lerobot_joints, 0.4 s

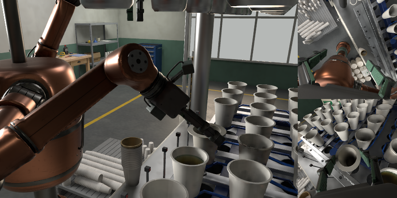R joints -30 85 57 126 85 -71 26, 472 -558 183, 74 1 -67, 2 -100 0, 88. L joints 153 32 -102 59 154 -109 60, 431 -33 437, 0 0 -100, 0 -100 0, 138. Torso joints 675. Camera 159 -1054 455, 29 90 -32, 95 -31 0
{"right_j1.pos": -29.6, "right_j2.pos": 84.6, "right_j3.pos": 56.8, "right_j4.pos": 126.2, "right_j5.pos": 84.7, "right_j6.pos": -71.0, "right_j7.pos": 25.6, "right_grip.pos": 64, "left_j1.pos": 153.3, "left_j2.pos": 31.8, "left_j3.pos": -101.7, "left_j4.pos": 58.8, "left_j5.pos": 154.4, "left_j6.pos": -109.4, "left_j7.pos": 59.8, "left_grip.pos": 100, "t1.pos": 674.5}

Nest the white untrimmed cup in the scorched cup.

{"right_j1.pos": -29.1, "right_j2.pos": 85.2, "right_j3.pos": 57.6, "right_j4.pos": 125.6, "right_j5.pos": 85.6, "right_j6.pos": -71.9, "right_j7.pos": 25.5, "right_grip.pos": 63, "left_j1.pos": 153.3, "left_j2.pos": 31.8, "left_j3.pos": -101.7, "left_j4.pos": 58.8, "left_j5.pos": 154.5, "left_j6.pos": -109.4, "left_j7.pos": 59.8, "left_grip.pos": 100, "t1.pos": 674.6}
